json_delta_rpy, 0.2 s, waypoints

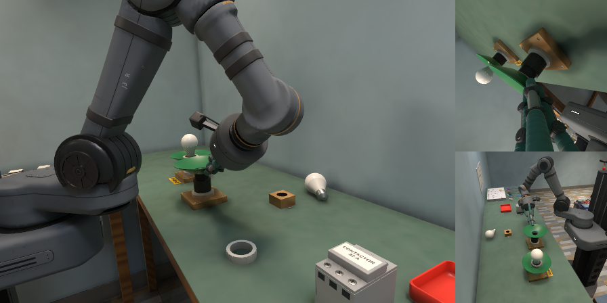R 414 -16 107, 0 86 -52, 0 -52 -86, 5. Camera 173 -582 281, 45 87 -21, 88 -47 -6

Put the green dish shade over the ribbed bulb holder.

{"arm": {"position": {"x": 0.5, "y": -0.2, "z": -3.7}, "rotation": {"roll": 0.2, "pitch": 0.9, "yaw": 0.0}, "grip": 0.00}}
